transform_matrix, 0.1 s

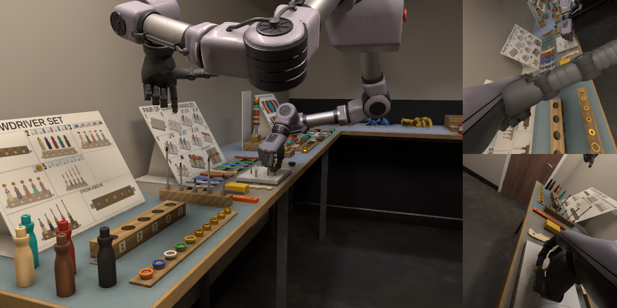R 296 -221 881, 1 0 -100, 31 95 0, 0, tips 15 36 108, 21 54 110, 5 45 63, -12 42 56, -28 40 51. L 390 329 1122, -9 15 -99, -49 85 17, 76, tips 122 -1 32, 30 -143 97, 5 -40 64, -11 -38 59, -27 -36 55. Base. Camera -73 1118 1196, 36 -92 -18, -93 -37 0
right matrix: -0.950 0.312 0.005 0.296 0.312 0.950 -0.001 -0.221 -0.005 0.001 -1.000 0.881; gripper: 0.000; thumb: 0.015 0.036 0.108; index: 0.021 0.054 0.110; middle: 0.005 0.045 0.063; ring: -0.012 0.042 0.056; little: -0.028 0.040 0.051
left matrix: -0.867 -0.491 -0.088 0.390 -0.499 0.854 0.147 0.329 0.003 0.172 -0.985 1.122; gripper: 0.076; thumb: 0.122 -0.001 0.032; index: 0.030 -0.143 0.097; middle: 0.005 -0.040 0.064; ring: -0.011 -0.038 0.059; little: -0.027 -0.036 0.055
base: 0.000 0.000 0.000

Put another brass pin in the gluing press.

right index: 0.021 0.054 0.109; little: -0.027 0.039 0.052
left gripper: 0.075; index: 0.031 -0.143 0.097; ring: -0.011 -0.037 0.059; little: -0.027 -0.035 0.055
